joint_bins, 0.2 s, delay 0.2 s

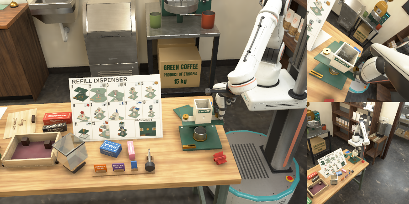R joints -57 26 92 -57 114 113, 398 345 153, 1 1 -100, 0 -100 -1, 8, tips 16 45 177, 25 86 179, 9 63 107, -13 58 96, -30 56 85. Torso joints 531. Base. Camera 705 1273 940, -2 -80 -61, -100 5 -3

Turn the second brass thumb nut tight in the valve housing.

128 128 128 128 128 128 31 128 125 128 128 131 128 128 128 128 128 128 128 128 128 128 128 128 128 128
